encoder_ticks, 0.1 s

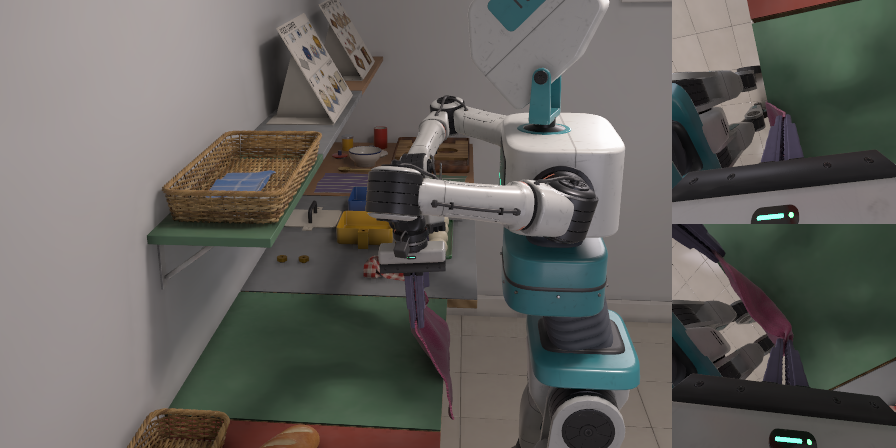R joints 94 51 -104 131 -89 71 34, 309 -136 129, -8 17 -98, 70 -69 -18, 5. L joints 104 26 -112 124 96 -67 4, 307 66 128, -7 -5 -100, 100 0 -7, 3. Torso joints 402. Base. Camera 223 1676 892, 14 -93 -33, -99 -14 -2
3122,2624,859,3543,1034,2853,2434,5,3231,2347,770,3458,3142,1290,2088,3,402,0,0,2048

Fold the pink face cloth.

3106,2603,853,3464,987,2825,2391,5,3222,2339,747,3385,3096,1306,2041,0,401,0,0,2048
